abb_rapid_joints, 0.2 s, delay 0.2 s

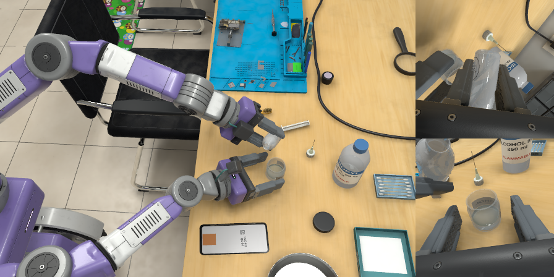R joints -8 95 60 41 30 -22 70, 747 219 35, 84 46 -28, 49 -87 0, 69. L joints 25 51 32 65 -68 24 -44, 750 275 90, 79 -4 -62, 59 32 74, 32. Torso joints 24. Camera 687 -242 866, -10 55 -83, 99 9 -6
T_ROB_R: MoveAbsJ [-8.1,95.0,59.8,40.7,30.5,-21.9,70.4], vmax, fine, tool0;
T_ROB_R: g_MoveTo 69.4;
T_ROB_L: MoveAbsJ [24.5,51.2,32.3,65.3,-67.5,23.6,-44.3], vmax, fine, tool0;
T_ROB_L: g_MoveTo 32.3;
Set_torso [24.3];

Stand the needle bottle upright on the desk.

T_ROB_R: MoveAbsJ [5.0,87.7,62.1,65.7,23.4,-31.6,76.5], vmax, fine, tool0;
T_ROB_L: MoveAbsJ [21.1,43.5,21.9,77.0,-70.3,15.1,-16.2], vmax, fine, tool0;
T_ROB_L: g_MoveTo 27.4;
